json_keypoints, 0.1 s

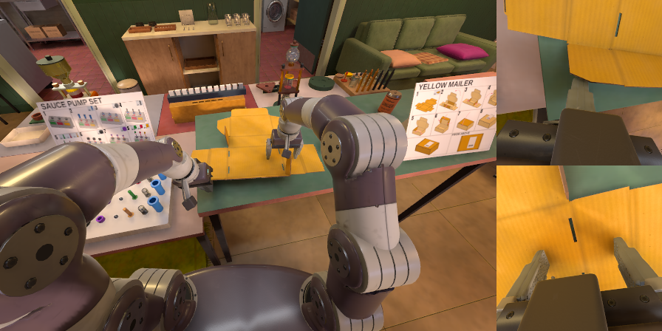R 522 -137 17, 17 1 -98, 3 -100 0, 94. L 362 116 38, 26 -23 -94, 0 -97 24, 0. Base. Head 0 49. Camera 31 -16 525, 65 1 -76, 0 -100 -1
{"right": {"points": [501.5, -138.0, 135.2, 520.5, -80.4, 17.0, 523.9, -194.2, 16.9]}, "left": {"points": [330.6, 144.0, 149.9, 362.2, 106.5, 40.0, 362.2, 125.9, 35.1]}, "base": [0.0, 0.0, 0.000], "head": [0.000, 0.849]}

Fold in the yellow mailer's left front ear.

{"right": {"points": [502.4, -137.8, 120.9, 521.2, -79.9, 2.8, 524.6, -193.8, 2.5]}, "left": {"points": [351.9, 133.9, 143.5, 385.1, 96.1, 34.0, 385.3, 115.8, 29.2]}, "base": [-0.1, 0.0, 0.000]}
